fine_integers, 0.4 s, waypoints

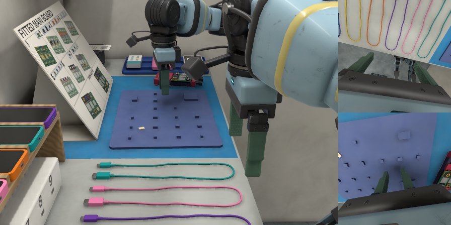R 514 -264 56, -1 -1 -100, 11 -99 1, 33. L 405 226 142, 0 0 -100, 0 -100 0, 110. Base. Camera 537 722 426, -3 -91 -41, -100 4 0
51378,-26387,5596,31269,1691,-221,3300,40468,22579,14177,-31416,-2,5,11000,0,0,0

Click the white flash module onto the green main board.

57827,-11132,5160,30823,5758,-139,3300,40448,22580,14155,-31426,3,2,11000,17,0,0
